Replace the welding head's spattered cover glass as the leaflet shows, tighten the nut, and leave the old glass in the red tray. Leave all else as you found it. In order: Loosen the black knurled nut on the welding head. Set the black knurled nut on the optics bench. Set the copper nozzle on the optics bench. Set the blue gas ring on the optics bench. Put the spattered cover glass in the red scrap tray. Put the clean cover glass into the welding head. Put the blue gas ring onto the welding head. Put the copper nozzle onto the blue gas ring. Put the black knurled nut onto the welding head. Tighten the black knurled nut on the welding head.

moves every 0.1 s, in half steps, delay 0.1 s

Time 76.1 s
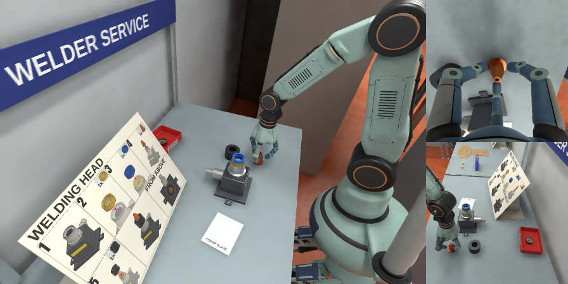C540 R550658424500600500550500414041t500472647i525514647m475514647e596529389

R500514500t500503499i496498499m504498499
R500504500t500506499i493496498m507496498
Rt500500501i501500501m499501501
Rt500508501i494496501m502499501
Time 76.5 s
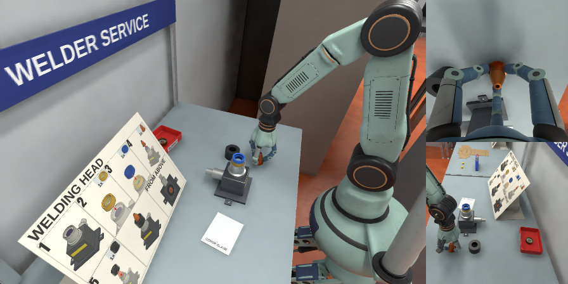C540 R550661424500600500550500414029t500477645i519511645m481511645e593530391

Rt500503501i503502501m502499501
Rt500505500
Rt500500499m504498500
Rm504498500
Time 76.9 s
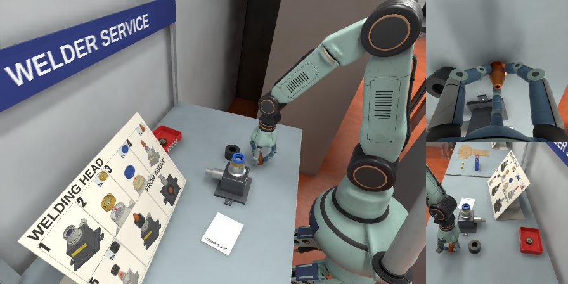C540 R550661424500600500550500414027t500480647i521512646m482510646e593530391

Rt500503499i497498499m502499499
Rt500506498i494496498m504497497
Rt500504499i495497499m502498498
Rt500503499m503498498
Rt500504499i496497499m504497498
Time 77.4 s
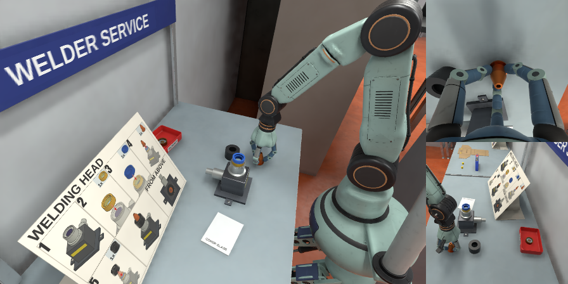C540 R550661424500600500550500414024t500482646i519512646m484509646e593530391

Ri495497498m505497498
Rt500505498
hold
R500490500
R499472498
R498448497
R497426495
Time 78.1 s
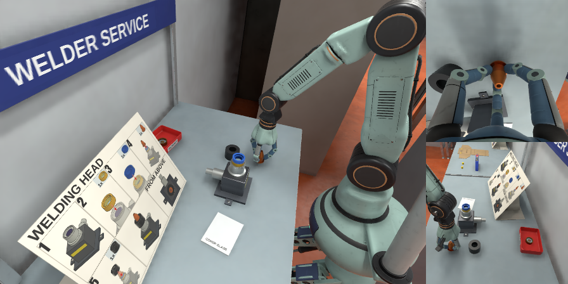C540 R550657424500600500550500414024t500482646i519512646m484510646e595529389

R491412489i494497497
R484408481t500506498i493496497m506496497
R478410474i492496497m507495497
R470414464t500507497i492495496
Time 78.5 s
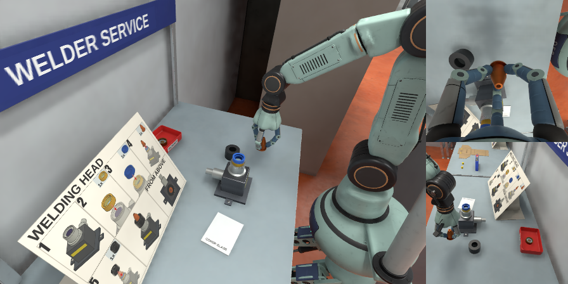C540 R547638420499600501550501414023t500482646i519512646m484509646e607526381

R462424455
R454434446
R448444438
R443454434
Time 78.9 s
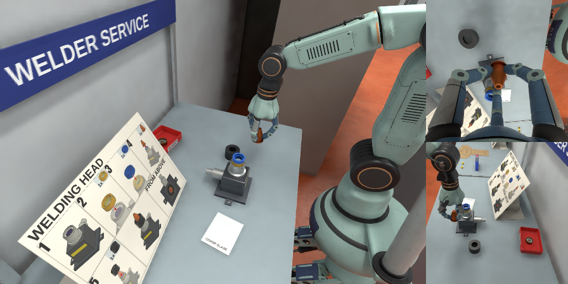C540 R539621410500600501550501414023t500482646i519512645m484509646e613526379

R441470430
R439486427
R452504442
R471524466
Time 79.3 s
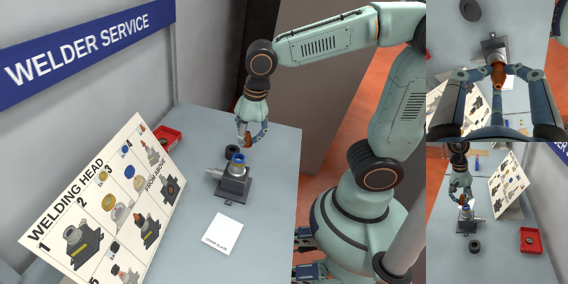C540 R527616394501600501551501414023t500482646i519512645m484509646e609526382

R486528485
R497516495
R499504498
hold
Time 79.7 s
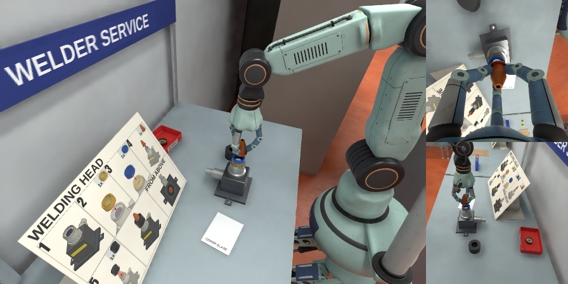C540 R524620391500600501550500414023t500482646i519512645m484509646e605527383

hold
R498510501
R497522502
R497522502m508496496
R498516501
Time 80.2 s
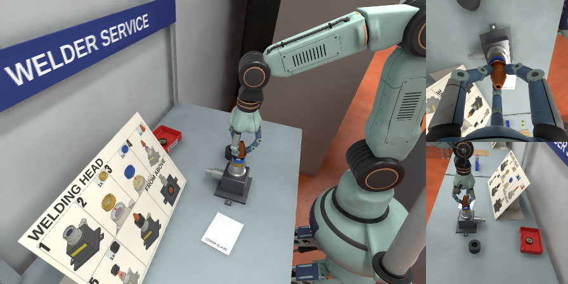C540 R524622391500600500550500414023t500482646i519512645m484509646e604527383

R500512500
R500510500t500505498i494496498m506497498
R500506500t500502499i498499499m502499499
R500502500t500499500i501501500m499500500
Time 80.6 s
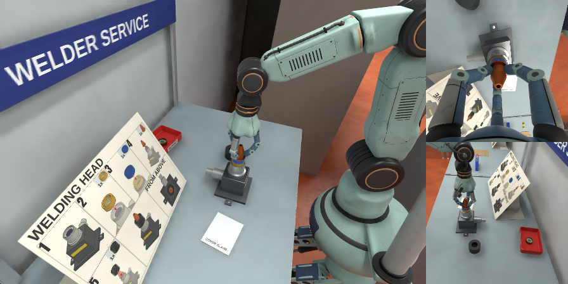C540 R523626391500600500550500414023t500482646i519512646m484510646e602527383

Rt500497500i502502500m497501500
Rt500495500i504502500m495502500
Rt500490500i507504500m492505500
Ri505502500m493504500
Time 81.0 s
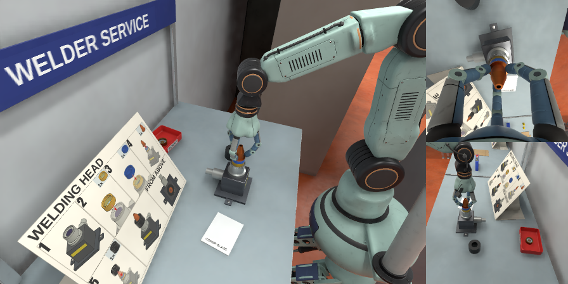C540 R523626391500600500550500414031t500478646i522514646m481511646e602527383

Ri501500500
Ri500499501
hold
hold
R500478500
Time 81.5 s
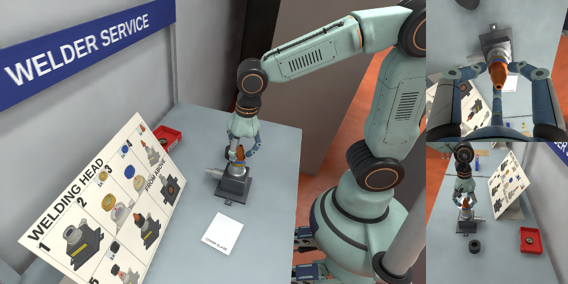C540 R523626391500600500550500414043t500471646i525515647m475515646e602527383

R500454500
R499428503
R501414509t500493501i506503500m494503501
R502428538500496500500t500486501i512507500m488507501
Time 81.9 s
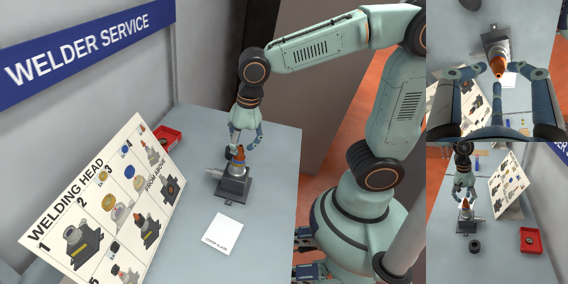C540 R523614392500600500551500414043t500470646i526515647m475515646e607526383

R502454568500494500500t500488500i511506500m489506500
R502490587499494498500
R503520593501494497500
R504544590502494499500
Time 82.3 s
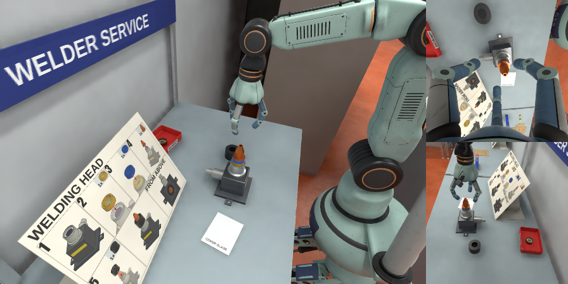C540 R524606404500600499554500416068t500458647i536521647m464521647e606526382

R503558584
R503570572503496501500
R503582561503494501500
R501588546502494499500
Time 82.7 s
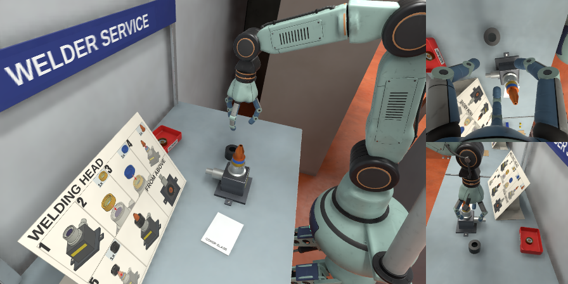C540 R524618423500600499557500418070t500457646i537521647m463521646e598528386

R501594534502496499500
R501598522501496502500
R501594513501496502500
R501576506
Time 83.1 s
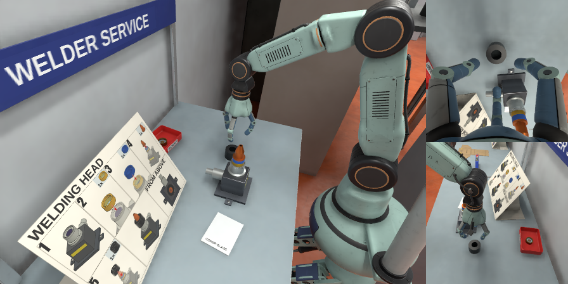C540 R524638431500600499560499420070t500457646i537521647m463521646e589532392

R501552502503498501500
R500526500
hold
hold
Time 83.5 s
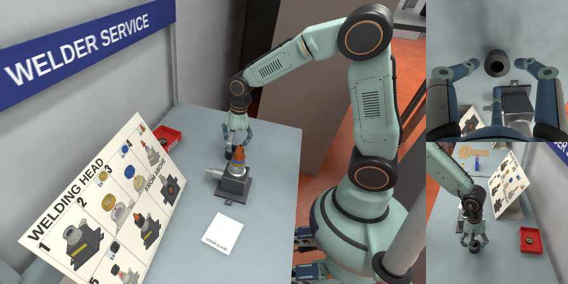C540 R524650432500600500561500421070t500457646i537521647m463521646e583535395

hold
R500514500
R500530500
R499538498
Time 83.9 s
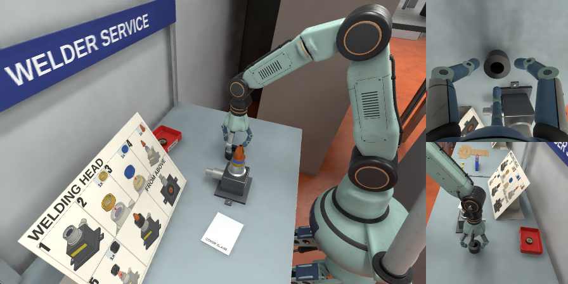C540 R524652432500600501561500421070t500457646i537521647m463521646e583535396

R499540498i499499500m501500500
R500534500t500504499i494497499m505497499
R500524500t500501500i499500500m501500500
R500512500t500505500i494497499m505497500
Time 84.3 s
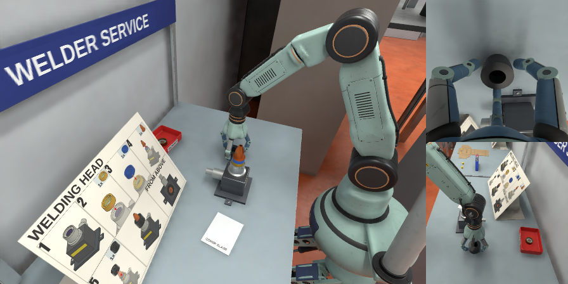C540 R524660431500600500561500421065t500459646i534520646m465520646e578537398

R500504500t500500501i501501500m499500500
Rm499500500
Rt500505500i496498500m504498500
Ri496497501m504498501
Ri496497500
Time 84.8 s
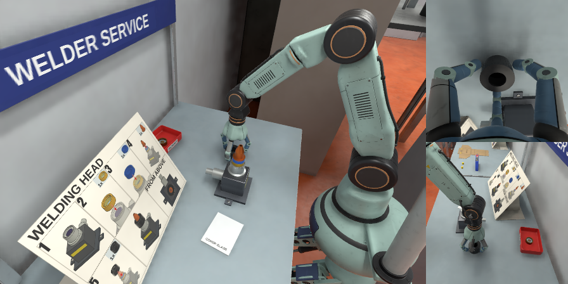C540 R524661431500600501561500421062t500461647i533520646m466519646e578538398

Ri501500500m504498500
Rt500501500i499499500m501499500
Rt500506499i492495498m507496498
Rt500511497i485491495m513492495
Rt500514495i481489493m517490493
Ri483490494
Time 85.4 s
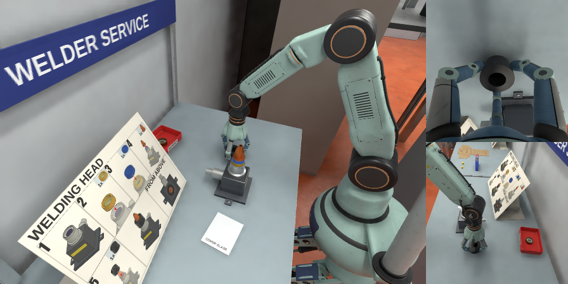C540 R524661431500600501561500421053t500466647i530518647m470517646e578538398

Rt500513496i483490494m516491494
hold
hold
R500480500500498500500
R502458499500496500500
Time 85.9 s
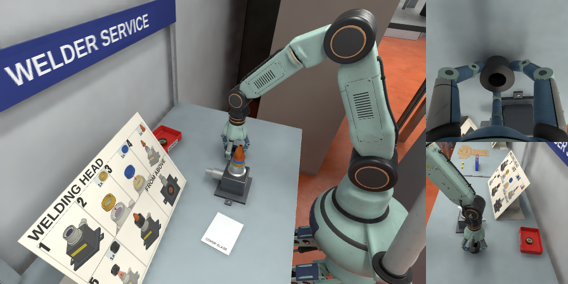C540 R524661431500600501561500421052t500466646i530517646m471517646e578538398

R501434497500492500500
R500416493500490500500
R499406487500488500500
R500404479499486498500
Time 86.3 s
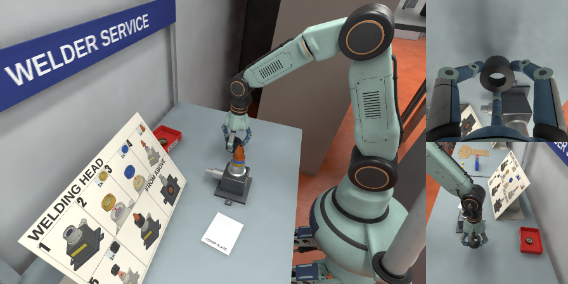C540 R524648431499600501565501424052t500466646i530517646m471517646e585534394

R498404473499484498500
R499408466499482498500
R499412454499482498500
R498418445500480500500
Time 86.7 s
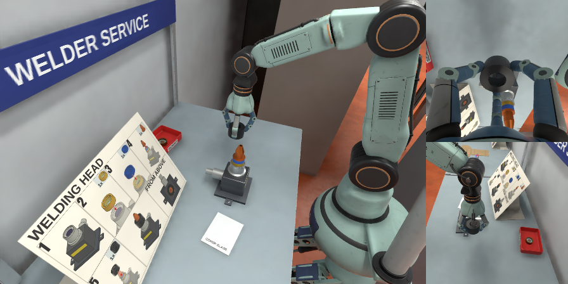C540 R524627425500600501574501433052t500466646i530517646m471517646e595529388

R500428436498480501500
R499434427497478499500
R498442420499476498500
R496454417499474498500
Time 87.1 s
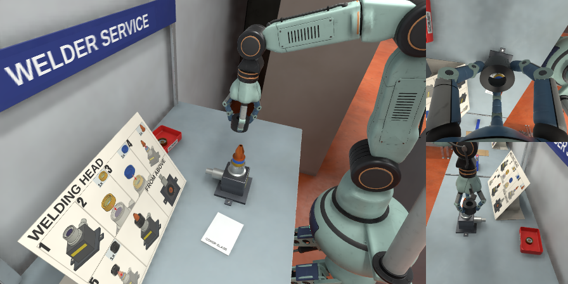C540 R524610411499600501584501445052t500466646i530517646m471517646e605527383

R497480419497472499500
R498508429497472499500
R499528454497478499500
R498536480498486501500
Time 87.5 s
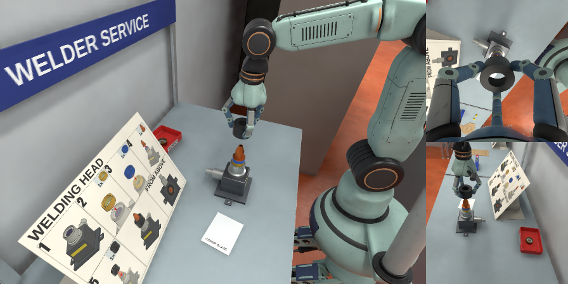C540 R524605394500600501593500464052t500466646i530517646m471517646e609526382

R499526494500492500500
Rm516492494
hold
hold
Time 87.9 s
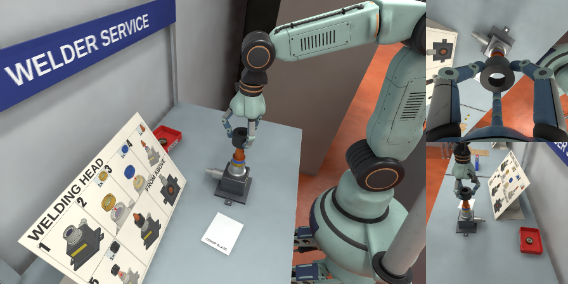C540 R524610391500600501596500471052t500467646i530517646m471517646e608526383

R500520500
R500542500
R500556500
R500562500498500501500
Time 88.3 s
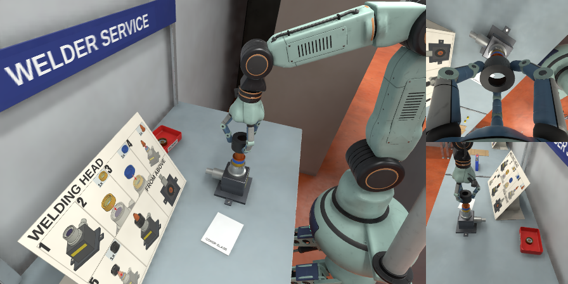C540 R524616391500600501596500470052t500467646i530517646m471517646e607526383

R500552500
R500540500
R500532500
R500528500
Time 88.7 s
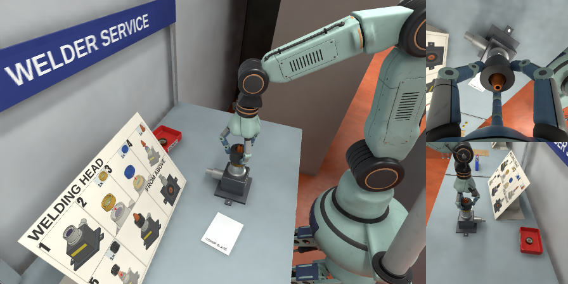C540 R524627391500600500595500470052t500467646i530517646m471517646e603527383

R500522500
R500518500
hold
R500502500
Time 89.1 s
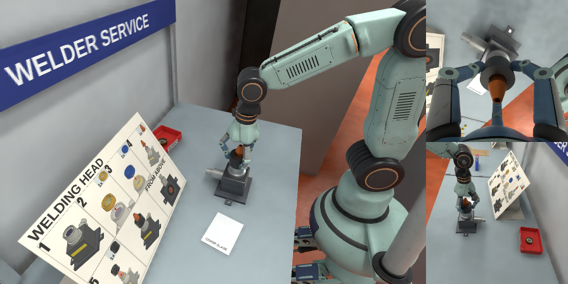C540 R524631391500600500595500470052t500467646i530518646m471517646e600528383

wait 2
R500502500500544500500t500514496i481488493m518490494
R500504500500586500500i480488492m519490493
R500504500500602500500t500515495
R500502500498602501500m518489493
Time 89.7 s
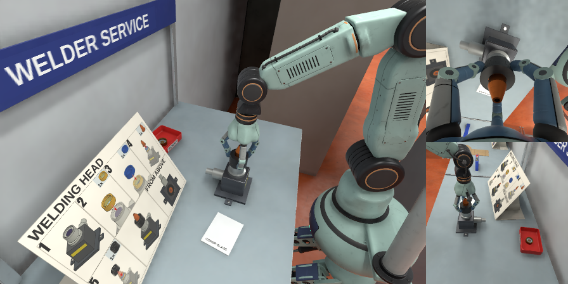C540 R524631391500600500581500442052t500467646i530517646m471517646e600528383

R500502500498604501500
R500502500498604501500
R500502500500604500500
R500502500500606500500
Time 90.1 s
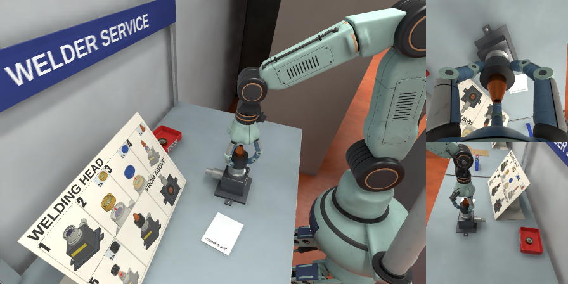C540 R524631391500600500518500402051t500467646i530517646m471517646e600528383

R499502498498604501500
R500502500498604501500
R500502500498604501500
R499502498500604500500
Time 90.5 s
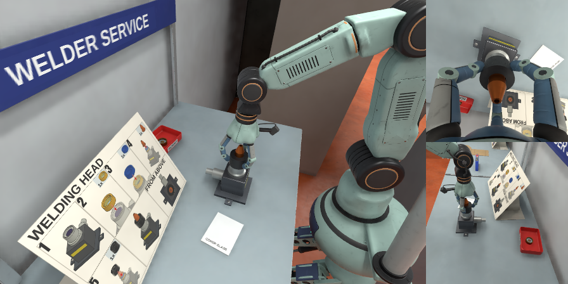C540 R524632391500600500442500418051t500467646i530517646m471517646e600528383

R499502498500604500500
R499502498499602503500
R499502498499604503500
R499502498498604501500
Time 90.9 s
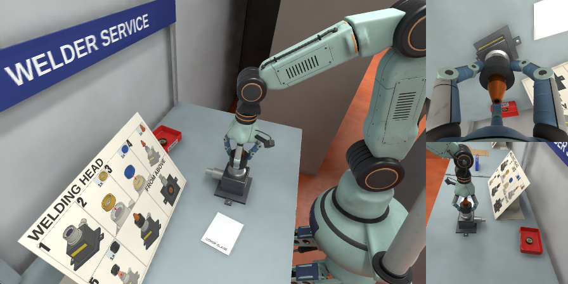C540 R524632391500600500402500483051t500466646i530517646m471516646e600528383

R499502498500606500500
R499502498500602500500
R499502498499602503500
R497502499501604502500
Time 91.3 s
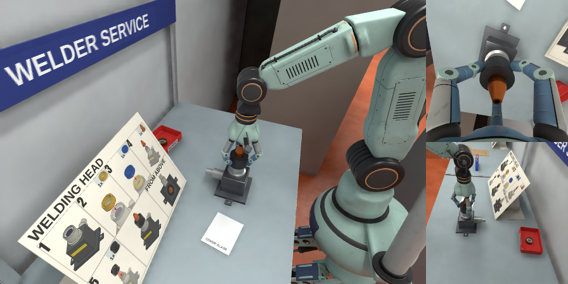C540 R524632391501600500418500557051t500467646i529517646m471517646e600528383

R497502499500604500500
R497502499498604501500
R497502499501604502500
R497502499501604502500
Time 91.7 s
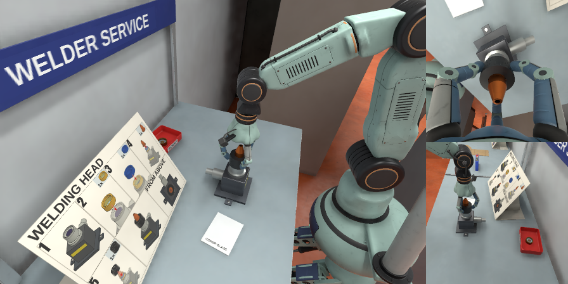C540 R524632391500600499481501598051t500467646i529517646m471517646e600528384

R498502501501604502500
R498502501500604500500
R498502501500604500500
R498502501500604500500
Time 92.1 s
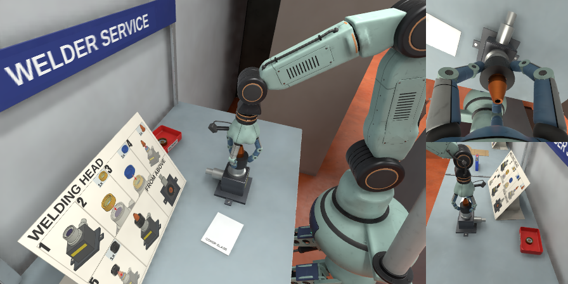C540 R524632391500600500556500583051t500467646i529517646m471517646e600528383

R500502500501602502500
R500502500501596502500
R498502501500562500500
hold
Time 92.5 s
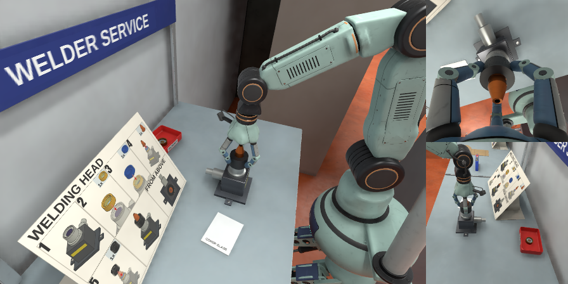C540 R524632391500600500598500522051t500467646i530517646m471517646e600528383

R500502500500504500500
hold
Rt500511497i485492495m515493495
R500502500500494500500t500504499i495497499m505497499
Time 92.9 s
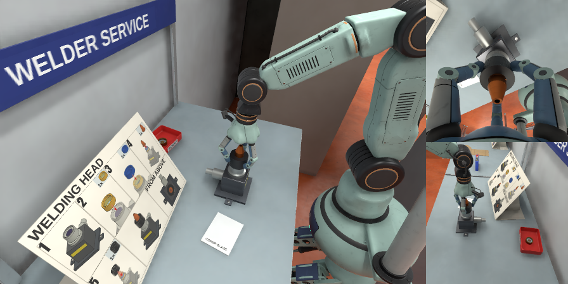C540 R524632391500600500599500512051t500467646i530517646m471517646e600528383

R500502500500490500500t500499500i501501500m499500500
R500504500500492500500t500497500i503501500m497502500
R500504500500488500500t500496500i504502500m497503500
R498500501502454499500
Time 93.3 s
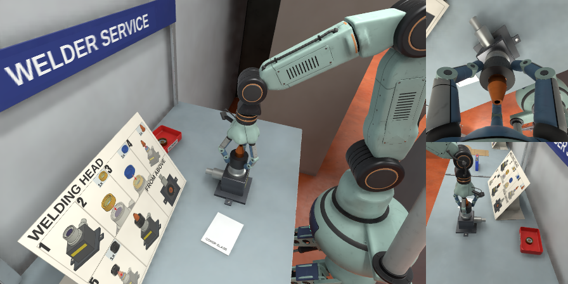C540 R524632391500600500598500518057t500464646i532519646m468518646e600528383

R498498501502414499500t500498500m498501500
R500498500500394500500t500498500m498501500
R500500500500392500500
R500500500500394500500i501500500
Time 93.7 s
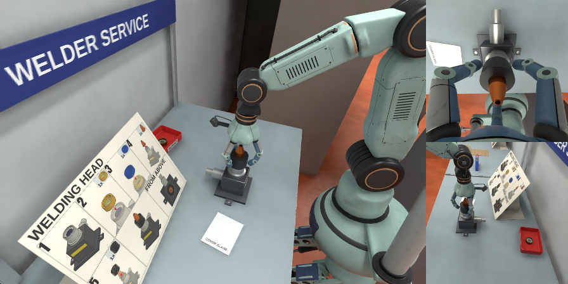C540 R524632391500600500569500573063t500461646i534520646m466520646e600528383

R500500500502392499500
R500498500502392499500
R500498500499392498500
R500500500499392498500
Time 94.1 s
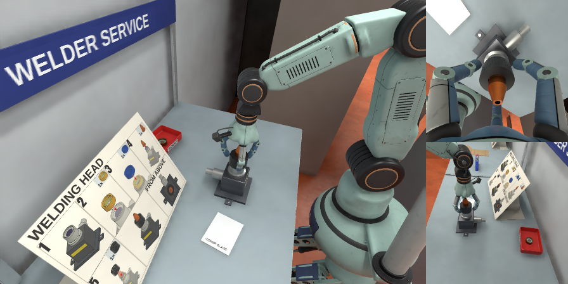C540 R524632391500600500493500600064t500460646i535520646m465520646e600528383

R500500500502392499500t500499500
R500500500502392499500
R500500500500394500500
R500500500499392498500
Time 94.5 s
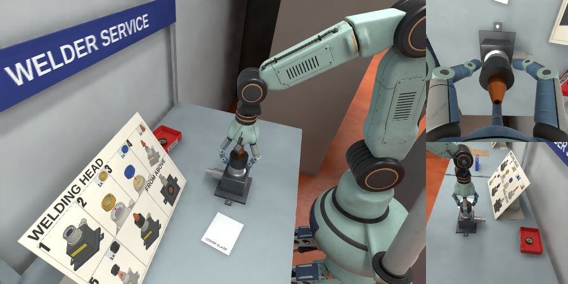C540 R524632391500600500422500563064t500460646i535520646m465520646e600528383

R500500500501392497500
R500500500502392499500
R500500500500392500500
R500498500500390500500
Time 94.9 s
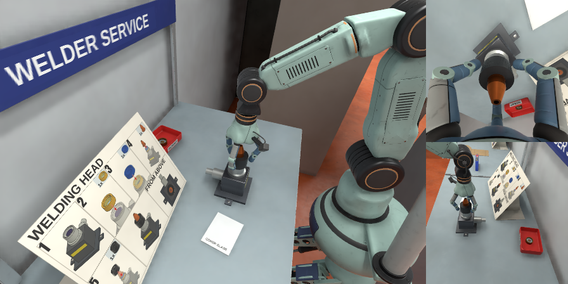C540 R524632391500600500401500486064t500460646i535520646m465520646e600528383

R500498500500392500500
R500500500502394499500
R500500500502394499500
R500500500502392499500
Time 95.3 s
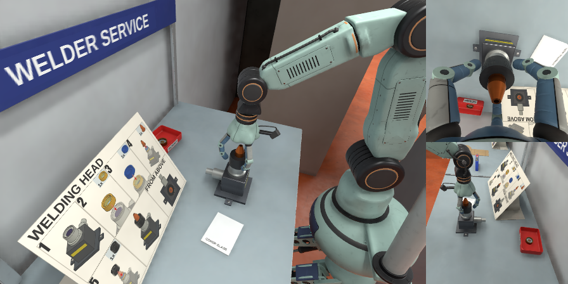C540 R524632391500600500443500418064t500460646i535520646m465520646e601528383

R500500500502394499500
R500500500499392498500
R500500500499392498500
R500500500502392499500
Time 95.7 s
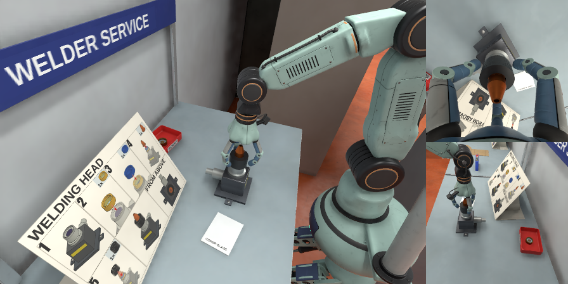C540 R524632391500600500521500402064t500460646i535520646m465520646e600528383

R500500500502392499500
R500498500500392500500
R500498500500398500500t500505500i495497500m505497500
R503500501500432500500t500500501i499499500m501499500
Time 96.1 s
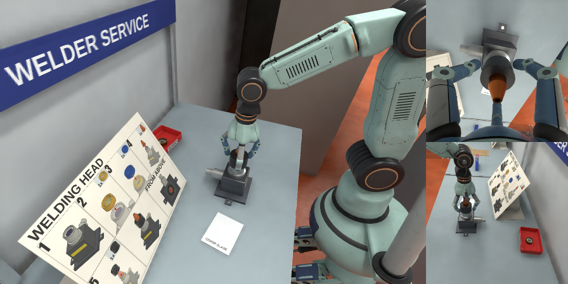C540 R524631391500600500586500449064t500460646i535520646m465520646e600528383

R500500500500468500500t500506499i492496498m508495498
R500500500500490500500t500504500i496498500m504498500
Ri500500501
Rt500499501i500500501m500500501
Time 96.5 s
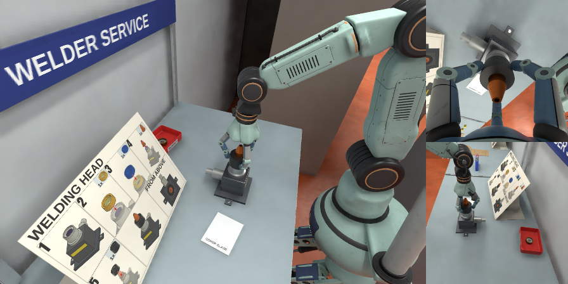C540 R524631391500600500595500470055t500465646i531518646m469517646e601528383

R500500500500508500500t500505499i492495498m508496498
R500502500500544500500t500512496i483491494m516491494
R500502500500582500500t500515495i480489492m519489492
R500500500500598500500i481490493m518489493
